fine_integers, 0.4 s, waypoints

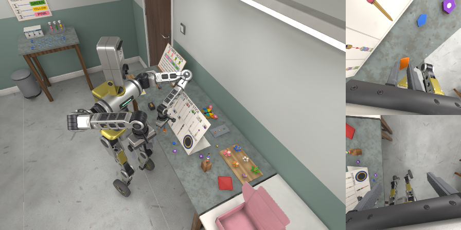R 470 -221 466, 0 0 -100, -17 -99 0, 110. L 253 172 76, 0 0 -100, 5 -100 0, 19. Base. Camera 913 -583 1296, -41 55 -73, 80 60 0
46960,-22139,46622,-31271,2687,-14,11000,25315,17206,7561,31377,830,16,1879,0,0,0

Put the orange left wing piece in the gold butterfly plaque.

46960,-22175,46652,-31264,2685,-33,11000,29789,19567,22973,31579,-2055,98,1297,0,-2,1
